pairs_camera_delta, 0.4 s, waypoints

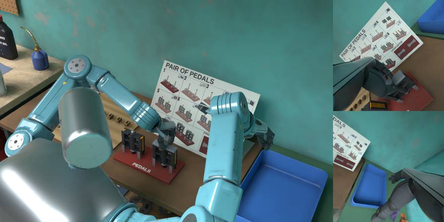R 212 108 1030, -1 80 61, 83 -33 45, 96, tips 15 -12 123, 21 106 124, 4 106 125. L -3 119 1400, -3 78 63, -54 52 -67, 17, tips 17 -30 124, 23 -62 125, 5 -61 124. Base. Camera 1067, 1 -80 -60

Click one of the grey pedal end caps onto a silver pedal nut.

R: position x=+0 y=-1 z=+0 thumb thumb_x=+0 thumb_y=+0 thumb_z=+0 | L: position x=-2 y=-4 z=-3 rotation rx=-0.2 ry=-0.3 rz=+0.3 grip=-15 thumb thumb_x=+3 thumb_y=-35 thumb_z=-16 index index_x=-2 index_y=+18 index_z=-7 middle middle_x=+0 middle_y=+16 middle_z=-7
